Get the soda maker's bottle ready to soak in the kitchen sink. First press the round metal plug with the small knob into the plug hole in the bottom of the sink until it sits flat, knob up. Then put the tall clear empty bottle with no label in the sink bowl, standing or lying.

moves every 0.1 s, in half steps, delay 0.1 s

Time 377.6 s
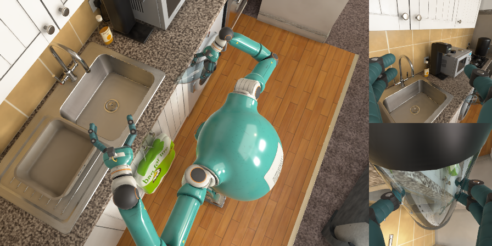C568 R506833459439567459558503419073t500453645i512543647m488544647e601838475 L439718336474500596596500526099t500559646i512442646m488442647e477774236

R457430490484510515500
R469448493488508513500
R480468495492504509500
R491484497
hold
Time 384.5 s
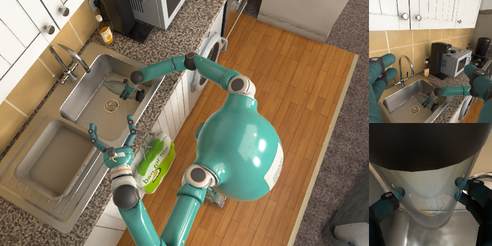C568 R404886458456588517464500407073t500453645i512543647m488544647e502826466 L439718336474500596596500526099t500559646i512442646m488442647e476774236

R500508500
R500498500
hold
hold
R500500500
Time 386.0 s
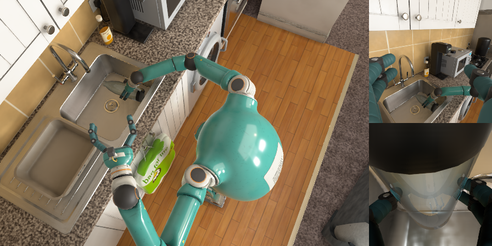C568 R404886458456588517464500407085t500448645i512549647m488550647e502826466 L439718336474500596596500526099t500559646i512442646m488442647e476774236

Rt500497500m500504500
hold
hold
hold
R500490500t500497500i500503500m500503500
R500472500
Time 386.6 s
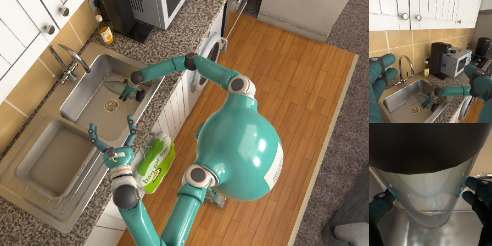C568 R404885458456588517464500407096t500443645i512557647m488556647e502825466 L439718336474500596596500526099t500559646i512442646m488442647e476774236

R500446500
R501424499
R500406500
R501398501
R507394498
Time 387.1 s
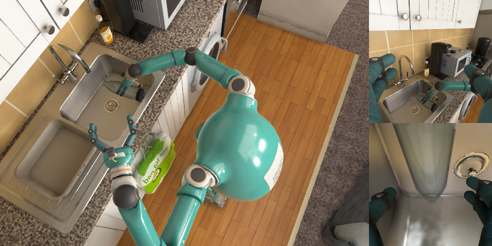C568 R404864458456588517464500407101t500440645i512559647m488558647e501815469 L439718336474500596596500526099t500559646i512442646m488442647e476774236

R517396499
R533400500
R550408500
R562416501
R569420499e542458534
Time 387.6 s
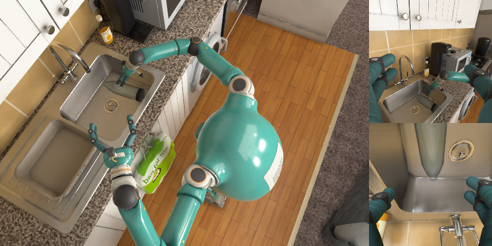C568 R415837458456588517464500407101t500440645i512559647m488558647e508803476 L439718336474500596596500526099t500559646i512442646m488442647e476774236

R569426499499500499500e545458531
R566430499
R555442499
R540460501
R524476501
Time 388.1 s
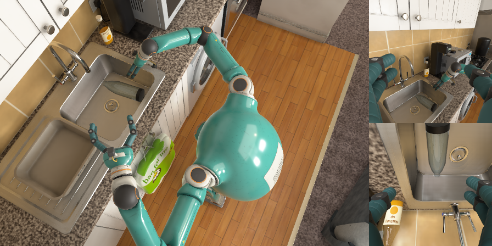C568 R431820458456588517464500407101t500440645i512559647m488558647e518794483 L439718336474500596596500526099t500559646i512442646m488442647e477774236

hold
hold
R500500500
hold
hold
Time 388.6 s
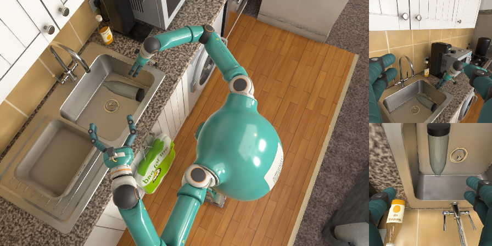C568 R432819458456588517464500407101t500440645i512559647m488558647e518794483 L439718336474500596596500526099t500559646i512442646m488442647e477774236

hold
hold
hold
hold
hold
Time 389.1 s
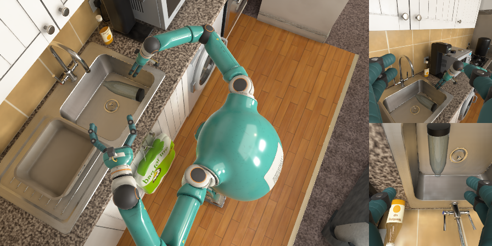C568 R432819458456588517464500407101t500440645i512559647m488558647e518794483 L439718336474500596596500526099t500559646i512442646m488442647e477774236

done
